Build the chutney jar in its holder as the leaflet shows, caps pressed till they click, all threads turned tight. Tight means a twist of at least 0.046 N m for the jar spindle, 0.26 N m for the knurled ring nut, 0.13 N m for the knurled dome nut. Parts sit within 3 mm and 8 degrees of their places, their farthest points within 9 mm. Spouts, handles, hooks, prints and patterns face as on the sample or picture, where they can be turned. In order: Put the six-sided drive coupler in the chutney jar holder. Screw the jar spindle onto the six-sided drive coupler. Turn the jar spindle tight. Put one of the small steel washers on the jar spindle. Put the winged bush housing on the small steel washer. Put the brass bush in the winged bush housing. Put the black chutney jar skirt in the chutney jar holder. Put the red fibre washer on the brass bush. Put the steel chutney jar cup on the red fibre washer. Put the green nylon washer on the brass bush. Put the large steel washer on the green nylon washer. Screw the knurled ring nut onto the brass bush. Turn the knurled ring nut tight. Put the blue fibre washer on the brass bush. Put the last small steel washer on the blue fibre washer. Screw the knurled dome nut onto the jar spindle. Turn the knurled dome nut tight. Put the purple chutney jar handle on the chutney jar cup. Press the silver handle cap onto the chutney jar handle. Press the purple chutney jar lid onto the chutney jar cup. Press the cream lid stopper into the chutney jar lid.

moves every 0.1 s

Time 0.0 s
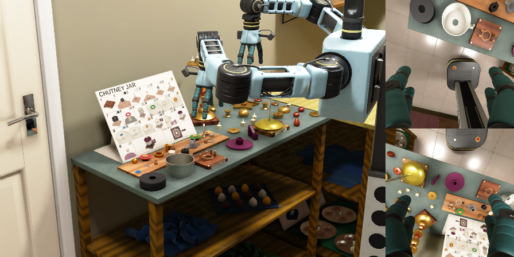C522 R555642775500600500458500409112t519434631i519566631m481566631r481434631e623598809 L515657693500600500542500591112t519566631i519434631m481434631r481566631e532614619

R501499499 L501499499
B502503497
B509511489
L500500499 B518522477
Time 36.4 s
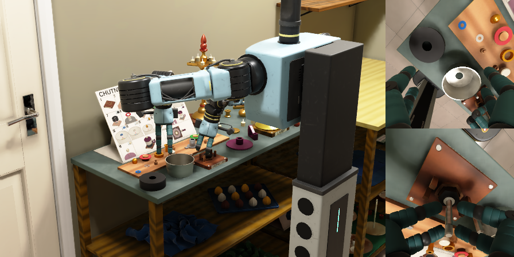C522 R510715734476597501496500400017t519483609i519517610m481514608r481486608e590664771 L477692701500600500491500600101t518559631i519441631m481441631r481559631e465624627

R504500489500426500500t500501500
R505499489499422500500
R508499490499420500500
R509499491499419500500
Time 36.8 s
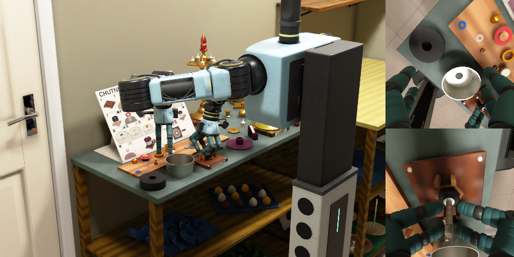C522 R512715731484597483572500431016t519484609i519516609m481516609r481484609e588658776 L478692701500600500491500600101t518559631i519441631m481441631r481559631e465624627

R511499494499419501500
R513499496499419501500
R514499499499419500500
R514499501499419500500
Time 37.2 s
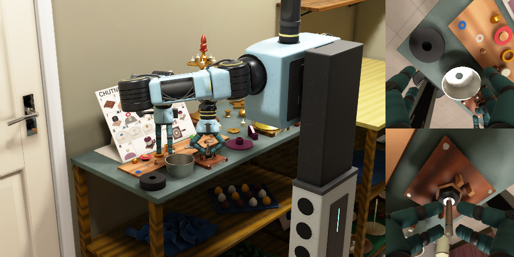C522 R516715729503597476599500512016t519484609i519516609m481516609r481484609e583653777 L478692701500600500491500600101t518559631i519441631m481441631r481559631e465624627

R513499504499419500500
R511499506499419500500
R509499509500419500500
R508500510500419500500
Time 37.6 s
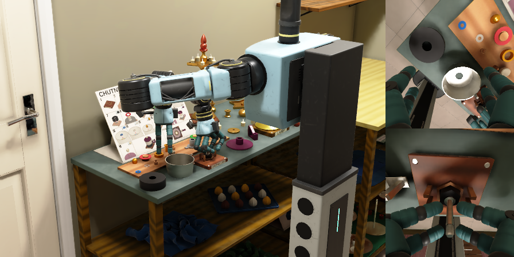C522 R519715732521597487553500585016t519484609i519516609m481516609r481484609e575648775 L477692701500600500491500600101t518559631i519441631m481441631r481559631e465624627

R506500512500419500500
R503500512500419500500
R500499512500419500500
R497499512500419500500
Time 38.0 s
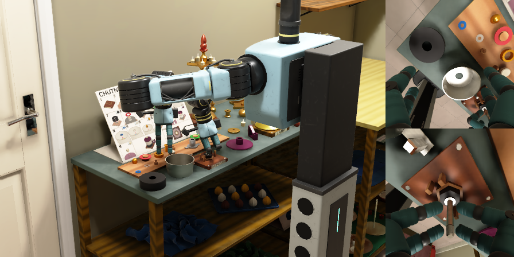C522 R520715736523597508468500595016t519484609i519516609m481516609r481484609e569643773 L477692701500600500491500600101t518559631i519441631m481441631r481559631e465624627

R495499511500419500500
R493500509500419500500
R491500507500419500500
R490500505500421500500
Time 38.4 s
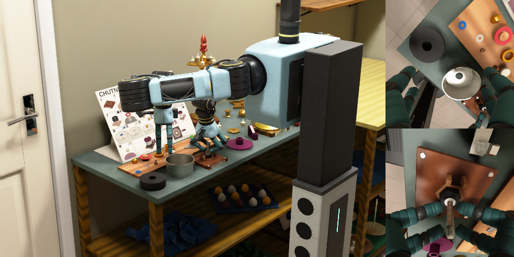C522 R517715739508597523406500535016t519484609i519516609m481516609r481484609e567637773 L477692701500600500491500600101t518559631i519441631m481441631r481559631e465624627

R491499503500432500500
R493499501500446500500
R496499500500466500500
R498499499500482500500
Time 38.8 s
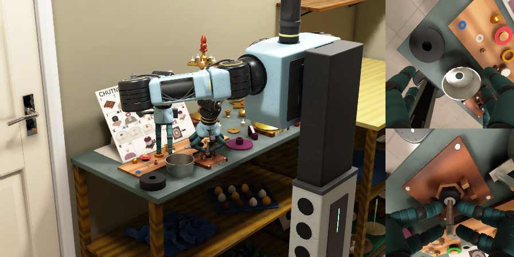C522 R514715740495597524402500478016t519484609i519516609m481516609r481484609e567632776 L477692701500600500491500600101t518559631i519441631m481441631r481559631e465624627

hold
hold
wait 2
R502502500
R502504501t500505500i500495500m500495500r500505500
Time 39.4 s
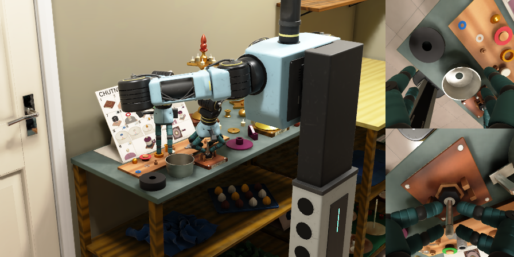C522 R513715739494597524403500475016t519484609i519516609m481516609r481484609e567632776 L477692701500600500491500600101t518559631i519441631m481441631r481559631e465624627

R501504501
Rt500505499i500495500
R501501500t500505500i500495500m500495500r500505500
Rt500505500i500495500m500495500r500505500
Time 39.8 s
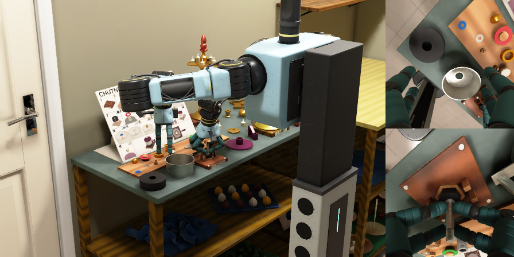C522 R513716740494597524403500475005t519490609i519511609m481511609r481489609e567632775 L477692701500600500491500600101t518559631i519441631m481441631r481559631e465624627

Rt500499500i500501500
Rt500499499i500500499m500495500r500505500
Rt500507495i500490493m500493495r500507495
Rt500513490i500482485m500486486r500514486
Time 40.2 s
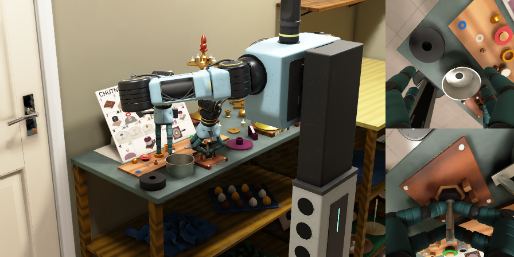C522 R514717740494597524403500475005t519490609i519511609m481506609r481494609e567632775 L477692701500600500491500600101t518559631i519441631m481441631r481559631e465624627

Rt500516486i500478478m500481479r500518479
R501500500500502500500m500483481r500517481
R503501500500512500500m500483483r500517483
R505502500500526500500e498511495
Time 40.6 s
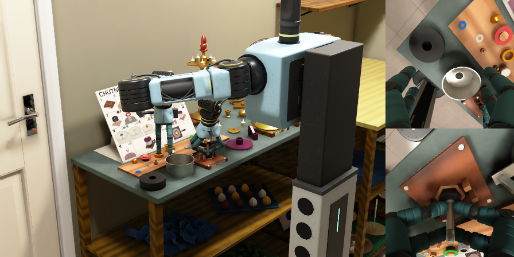C522 R514717740495597524402500478005t519490609i519511609m481505606r481495606e567633775 L478692701500600500491500600101t518559631i519441631m481441631r481559631e465624627

R508502499500547500500e498517493
R511502498501563500500
R512502496501575500500
R512502493501580500500
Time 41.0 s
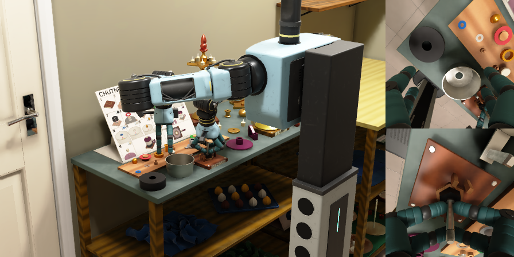C522 R517717739508597523406500535005t519490609i519511609m481505606r481495606e567638774 L478692701500600500491500600101t518559631i519441631m481441631r481559631e465624627

R510502491501581500500
R508502489500582500500
R506502488500582499500
R503502487500582499500
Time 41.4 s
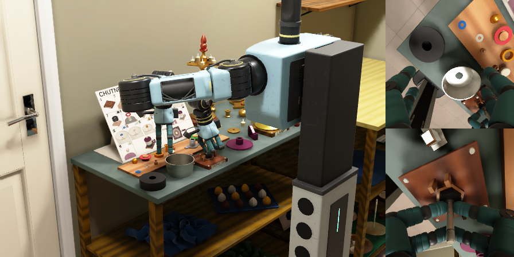C522 R520717736522597508468500595005t519490609i519511609m481505606r481495606e569643773 L478692701500600500491500600101t518559631i519441631m481441631r481559631e465624627

R500502487500582499500
R498502488500582499500
R495503489500582499500
R493503491500582499500e524519505
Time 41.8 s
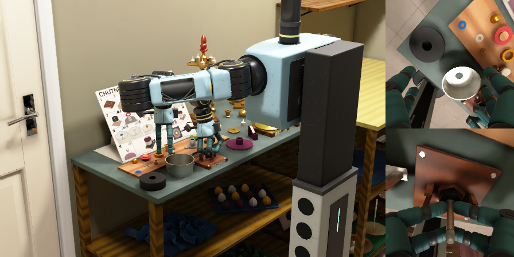C522 R519717731520597487553500585005t519490609i519511609m481505606r481495606e574648774 L478692701500600500491500600101t518559631i519441631m481441631r481559631e465624627

R491503493500582499500
R490503495500582500500
R489503498499582500500
R489502501499582500500
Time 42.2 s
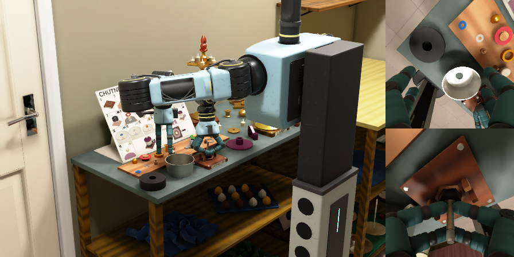C522 R515717729503597477599500512005t519490609i519511609m481505606r481495606e581653776 L478692701500600500491500600101t518559631i519441631m481441631r481559631e465624627

R490502504499582500500
R491503506499582500500
R493503508499582501500
R494502510499582501500
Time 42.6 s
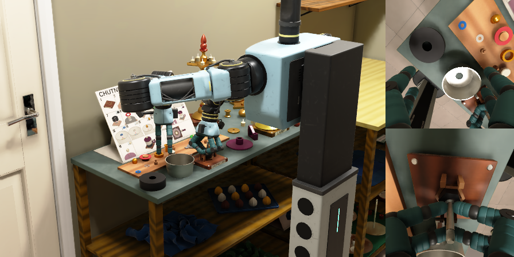C522 R511717731484597483572500431005t519490609i519511609m481505606r481495606e588658776 L477692701500600500491500600101t518559631i519441631m481441631r481559631e465624627

R497502511499582501500
R499503512500580501500
R501502510500570501500
R503502508500557501500
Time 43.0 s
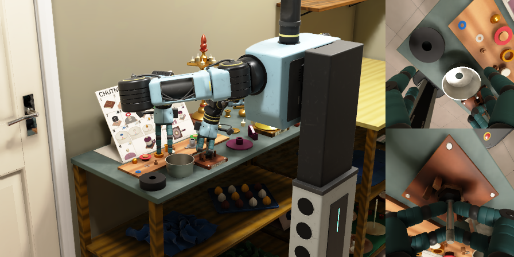C522 R509717735476597502495500400005t519490609i519511609m481505606r481495606e589664771 L478692701500600500491500600101t518559631i519441631m481441631r481559631e465624627

R503501505500537501500
R503500502t500513490i500482484m500487488r500513488
R502499500t500505497i500493495m500495496r500505496
R502498500t500499500i500501500m500501500r500499500
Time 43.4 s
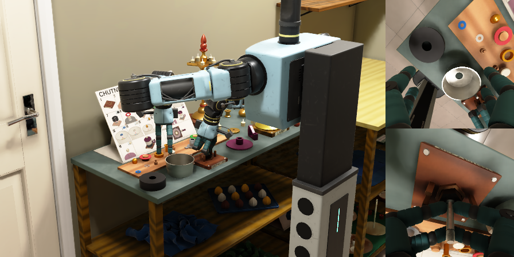C522 R510717736478597509464500407005t519490609i519511609m481505607r481495607e589667768 L477692701500600500491500600101t518559631i519441631m481441631r481559631e465624627

R502497499t500496500i500503500m500503500r500497500
R501495499500498500500t500494500i500506500m500505500r500495500
R500495498500488500500t500494500i500507500m500508501r500492501
R500496496500473500500t500497500i500503500
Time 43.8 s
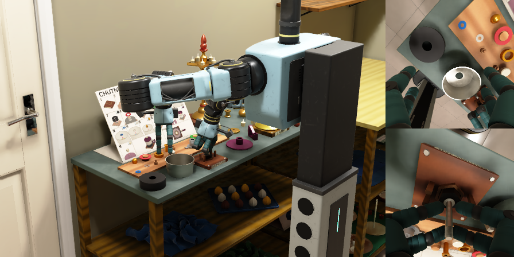C522 R510716736477597508466500406015t519485609i519516609m481510607r481490607e589667768 L478692701500600500491500600101t518559631i519441631m481441631r481559631e465624627

R501498493500453500500m500505502r500495502
R502499490500437500500i500499500m500503501r500497501
R503499489500426500500
R505500489499421500500
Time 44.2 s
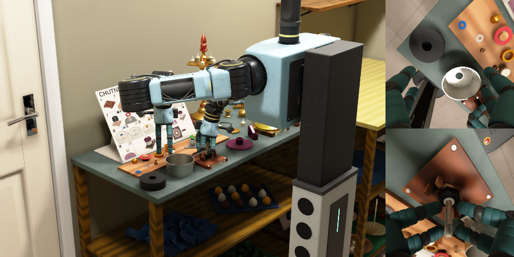C522 R510715733477597495525501403017t519484609i519517609m481515609r481485609e589662773 L478692701500600500491500600101t518559631i519441631m481441631r481559631e465624627

R507499490499420500500
R510499491499419500500
R511499493499419500500
R513499496499419500500
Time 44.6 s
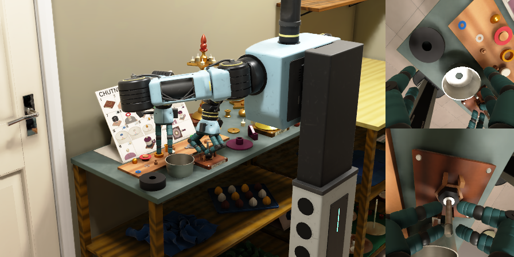C522 R513715730490597479590500457017t519484609i519516609m481516609r481484609e586656777 L477692701500600500491500600101t518559631i519441631m481441631r481559631e465624627

R513499499499419500500
R513499501499419500500
R513499504499419500500
R512499506499419500500
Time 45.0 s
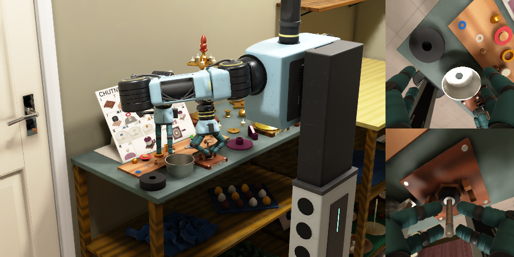C522 R517715730511597479590500543017t519484609i519516609m481516609r481484609e579651776 L477692701500600500491500600101t518559631i519441631m481441631r481559631e465624627

R510500509499419500500
R508500511500419500500
R506500512500418500500
R503499512500418500500
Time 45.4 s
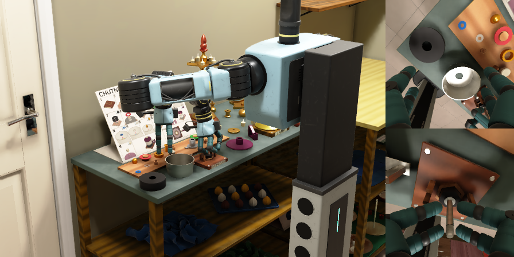C522 R520716733524597494523500597017t519484609i519516609m481516609r481484609e572646774 L477692701500600500491500600101t518559631i519441631m481441631r481559631e465624627

R500499512500419499500
R497499512500419499500
R495500511500419499500
R493500509500419500500
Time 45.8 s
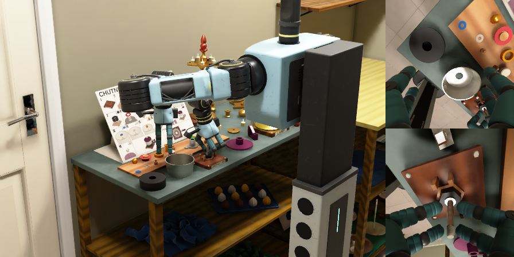C522 R519716737520597515439500579017t519484609i519516609m481516609r481484609e567640773 L477692701500600500491500600101t518559631i519441631m481441631r481559631e465624627

R491500507500419500500
R490499505500421500500
R491499503500431500500
R493499501500445500500
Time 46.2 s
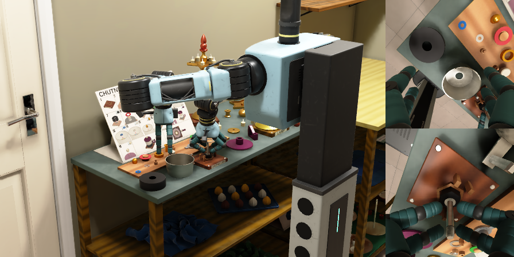C522 R515716740501597525400500505017t519484609i519516609m481516609r481484609e567634774 L477692701500600500491500600101t518559631i519441631m481441631r481559631e465624627

R496499500500465500500
hold
hold
hold
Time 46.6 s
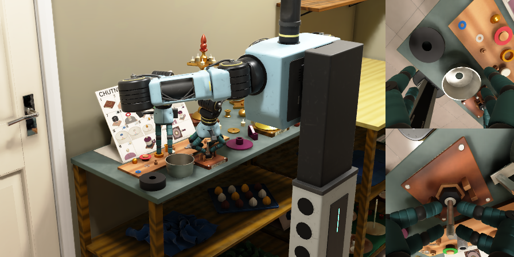C522 R514716739494597524403500475017t519484609i519516609m481516609r481484609e567632776 L477692701500600500491500600101t518559631i519441631m481441631r481559631e465624627

hold
hold
R501502500
R500504500t500505500i500495500m500495500r500505500
hold
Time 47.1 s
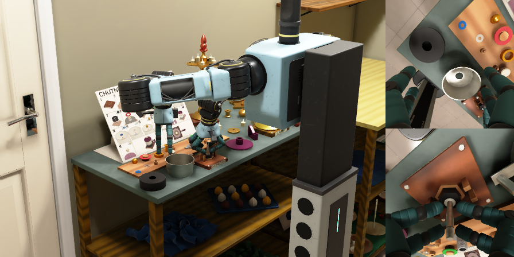C522 R513716740494597524403500475012t519486609i519514609m481514609r481486609e567632775 L477692701500600500491500600101t518559631i519441631m481441631r481559631e465624627

Rt500505500i500495500m500495500
Rt500505500i500495500m500495500r500505500
Rt500505500i500495500m500495500r500505500
Rt500500499i500500499m500495500r500505500
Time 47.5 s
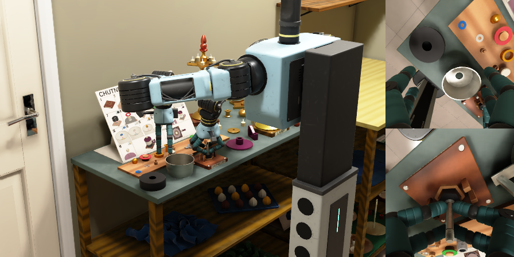C522 R513716739494597524403500475005t519490611i519511610m481508609r481492609e567633775 L478692701500600500491500600101t518559631i519441631m481441631r481559631e465624627

Rt500499499i500500499m500495500r500505500
Rt500507494i500490492m500493494r500507494
R501500500t500513490i500482485m500486486r500514486
Rt500517485i500478478m500481478r500519478
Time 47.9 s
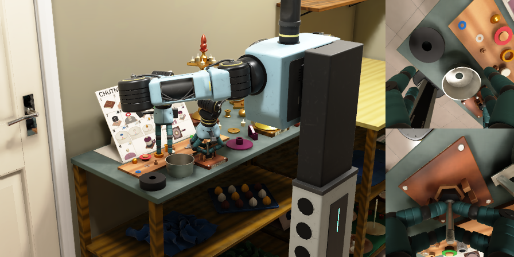C522 R513717739494597524403500475005t519489609i519511609m481505607r481495607e567633775 L477692701500600500491500600101t518559631i519441631m481441631r481559631e465624627

R502500500500502500500t500516486m500483481r500517481
R503501500500511500500r500517483
R505503500500524500500m500483483e500511496
R508503499500542500500
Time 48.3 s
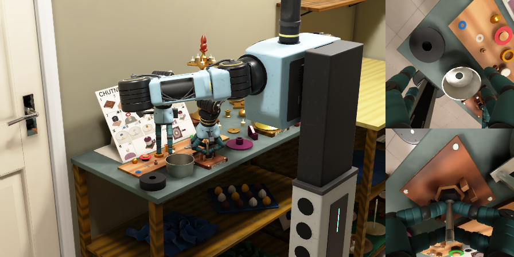C522 R514717740497597524401500489005t519489609i519510609m481505607r481495606e567634775 L478692701500600500491500600101t518559631i519441631m481441631r481559631e465624627

R510503498500558500500
R512503496500569500500
R512503494501574500500
R511502492501576499500
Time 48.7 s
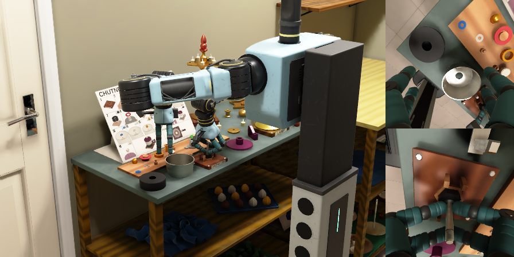C522 R518717739514597520418500557005t519490609i519510609m481505607r481495606e567639773 L478692701500600500491500600101t518559631i519441631m481441631r481559631e465624627

R509502490501576499500
R507502489500576499500
R505502488500576500500
R502502487500577500500
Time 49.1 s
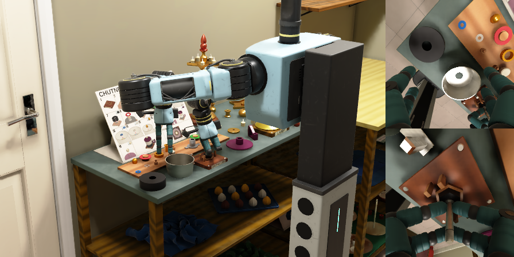C522 R520717735524597503487500599005t519489609i519510609m481505607r481495606e569644772 L478692701500600500491500600101t518559631i519441631m481441631r481559631e465624627

R500502487500577499500
R497502488500577499500
R495502489499576499500e520519504
R493502491499576499500
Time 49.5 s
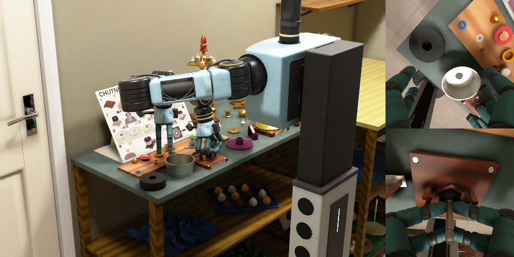C522 R519717731518597484565500576005t519490609i519511609m481505607r481495606e574649774 L478692701500600500491500600101t518559631i519441631m481441631r481559631e465624627

R491502493499576500500
R490502495500577500500
R489502497500577500500
R489502500499577500500
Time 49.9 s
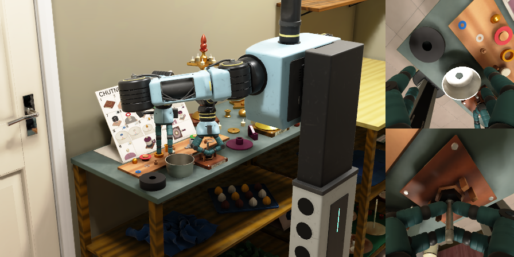C522 R515717729501597477600500504005t519490609i519510609m481505607r481495606e582654776 L478692701500600500491500600101t518559631i519441631m481441631r481559631e465624627

R489502502499576500500
R490502505499576500500
R491502507499576501500
R493502509499577501500
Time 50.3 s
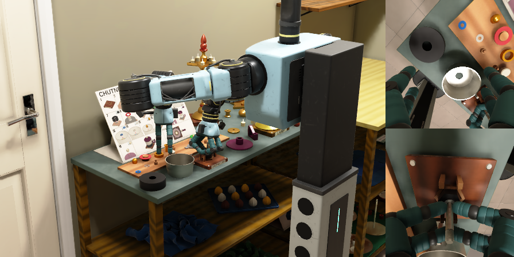C522 R511717731483597484570500429005t519489609i519510609m481505607r481495606e587658776 L478692701500600500491500600101t518559631i519441631m481441631r481559631e465624627

R495502510499575501500
R497502509499565501500
R499502507500551501500
R500501505500532501500
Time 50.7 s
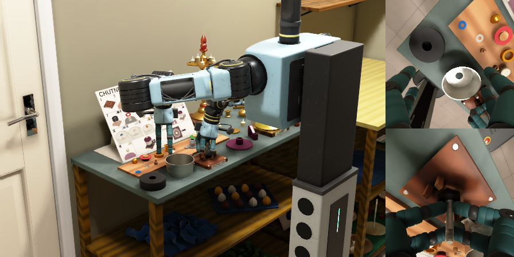C522 R510717734476597498510500401005t519489609i519510609m481505607r481495606e590663772 L478692701500600500491500600101t518559631i519441631m481441631r481559631e465624627

R501499502t500513490i500482484m500487488r500513488
Rt500505497i500493495m500495496r500505496
R501498500t500499500i500501500m500501500r500499500
R501497500t500496500i500504500m500503500r500497500
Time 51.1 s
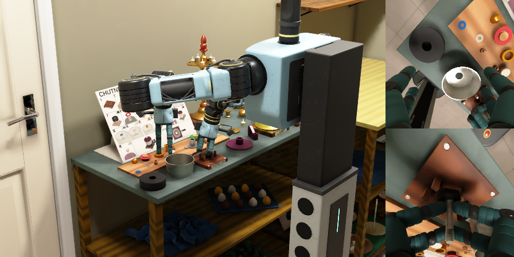C522 R509717734475597500501500400006t519489609i519511609m481506607r481494607e590665771 L477692701500600500491500600101t518559631i519441631m481441631r481559631e465624627

R501495499500499500500t500494500i500506500m500505500r500495500
R501495498500492500500t500494500i500506500m500508501r500492501
R501496497500481500500t500498500i500503500m500507501
R502498494500463500500r500495502
